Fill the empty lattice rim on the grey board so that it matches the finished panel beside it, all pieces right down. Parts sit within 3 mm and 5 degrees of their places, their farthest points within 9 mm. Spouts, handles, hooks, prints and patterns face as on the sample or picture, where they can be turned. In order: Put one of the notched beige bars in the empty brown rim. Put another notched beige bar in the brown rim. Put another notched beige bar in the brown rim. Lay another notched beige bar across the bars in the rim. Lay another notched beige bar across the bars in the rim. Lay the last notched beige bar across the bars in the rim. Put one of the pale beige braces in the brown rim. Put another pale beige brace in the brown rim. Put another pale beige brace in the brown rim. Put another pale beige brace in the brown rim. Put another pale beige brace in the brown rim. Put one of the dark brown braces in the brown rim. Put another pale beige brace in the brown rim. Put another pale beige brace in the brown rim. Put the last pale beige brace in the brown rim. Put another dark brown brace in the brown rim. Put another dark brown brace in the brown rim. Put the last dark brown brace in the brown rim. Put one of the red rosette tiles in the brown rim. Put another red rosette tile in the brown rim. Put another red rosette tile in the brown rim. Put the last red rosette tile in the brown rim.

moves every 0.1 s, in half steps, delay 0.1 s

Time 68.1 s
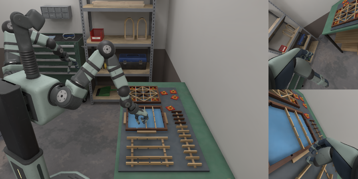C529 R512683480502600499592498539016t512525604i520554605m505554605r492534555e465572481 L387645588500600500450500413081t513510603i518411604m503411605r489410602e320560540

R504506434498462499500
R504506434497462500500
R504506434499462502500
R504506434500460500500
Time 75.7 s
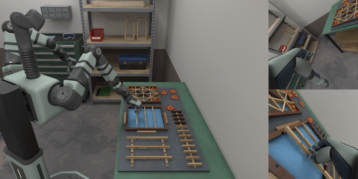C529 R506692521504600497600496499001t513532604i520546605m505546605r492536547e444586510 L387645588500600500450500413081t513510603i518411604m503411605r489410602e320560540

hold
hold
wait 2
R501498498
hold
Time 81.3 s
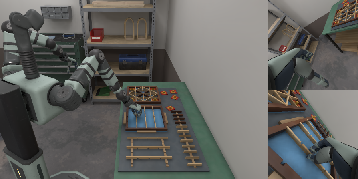C529 R506700521504600500600496501000t513532604i519545605m506545605r492536547e448593512 L386645588500600500450500413081t513510603i518411604m503411605r489410602e321560540

hold
R500510497t502511496i499495498m499495498
R500508497t500501500i500501500m500500501
R498506499t500499500m500501500
Ri500501500
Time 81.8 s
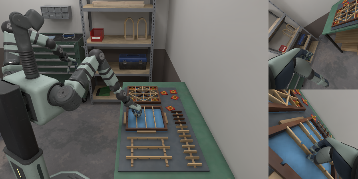C529 R506701521504600500600496501002t513531605i519546605m505546606r492536547e448593512 L387645588500600500450500413081t513510603i518411604m503411605r489410602e321560540

Ri500501500m500501499
R498500496t500499500i500501500m500501500
R500490497t501495500i500505500m500505500
R500476497t500492500i500507500m500508500r500499504
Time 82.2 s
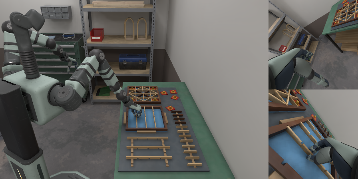C529 R506701521503600500600497501005t513530605i520548605m505548606r492536547e448593512 L387645588500600500450500413081t513510603i518411604m503411605r489410602e320560540

R500464497t500495500i500505500m500506500
R499460494500496500500t499500500i500501500m500501500r500499504
R501460483500486500500t500501500i500501500m500501500r500499504
R505464471500474500500t500501500r500499504
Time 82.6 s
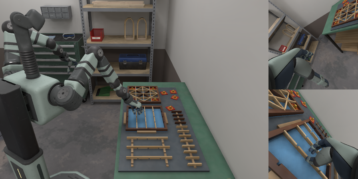C529 R506693520503600499600497504015t512525605i519553605m505553605r492535551e446587509 L387645588500600500450500413081t513510603i518411604m503411605r489410602e320560540

R507478459500466500500t500499500m500501500
R509490453500464500500r500499502
R510496452500462500500
R509500453500462500500
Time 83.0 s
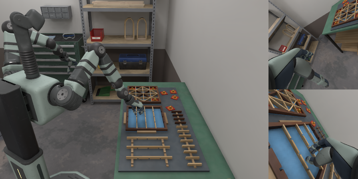C529 R508689512503600500596497528017t512525605i520554605m505554605r492534555e451581503 L387645588500600500450500413081t513510603i518411604m503411605r489410602e320560540

R509500453500462500500
R507500452499462502500
R509498451499460502500
R509498453500460500500
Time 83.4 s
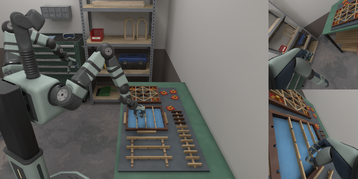C529 R510690502502600500585498553017t512524605i520554605m505554605r492534555e463578491 L387645588500600500450500413081t513510603i518411604m503411605r489410602e320560540

R509500453500460500500
R506500454499460502500
R506500454499460502500
R506498454500462500500
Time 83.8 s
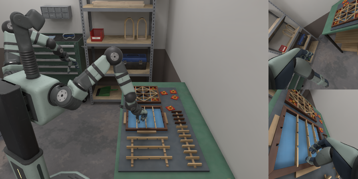C529 R512689493501600501566499575017t512524605i520554605m505554605r492534555e475578475 L387645588500600500450500413081t513510603i518411604m503411605r489410602e320560540

R506500454500462500500
R506500454500462500500
R506498454499460502500
R506498454499460502500
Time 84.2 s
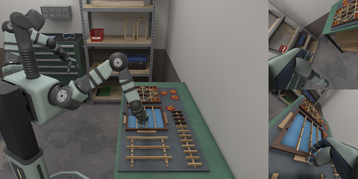C529 R514690483501600501542499591017t512524605i520554605m505554605r492534555e481582464 L387645588500600500450500413081t513510603i518411604m503411605r489410602e320560540

R508500455498462499500
R506500454500464500500
R505504458500466500500
R504510463500470500500
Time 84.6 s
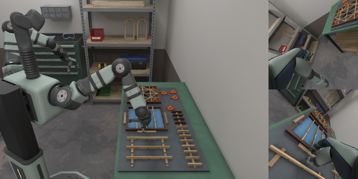C529 R516690473500600501515499599017t512524605i520554605m505554605r492534555e485586456 L387645588500600500450500413081t513510603i518411604m503411605r489410602e321560540

R503516474499478502500
R501518483500486500500
R499516492500492500500
R497510498
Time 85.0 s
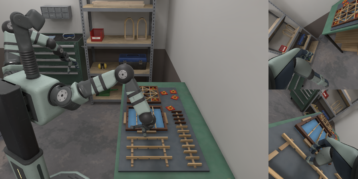C529 R517693468500600500500500600017t512524605i520554605m505554605r492534555e489591452 L387645588500600500450500413081t513510603i518411604m503411605r489410602e321560540

R497504500
hold
R498498499
hold
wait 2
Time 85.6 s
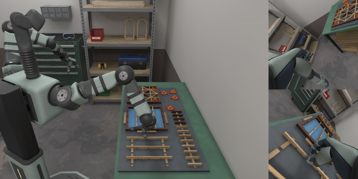C529 R517695468499600500499500600017t512524605i520554605m505554605r492534555e489593452 L387645588500600500450500413081t513510603i518411604m503411605r489410602e320560540

R497498500
R496498502
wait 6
R496506499
R496516499
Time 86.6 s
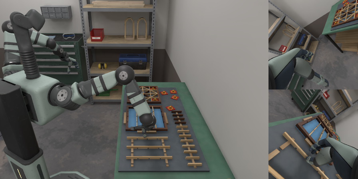C529 R517695469500600500499500600017t512524605i520554605m505554605r492534555e490593452 L387645588500600500450500413081t513510603i518411604m503411605r489410602e321560540

R496520499
R496520499t500502500i500499500m500498500
R497514500t500503499m500498499
R498508499t501508498i500497499m500496498r500500499
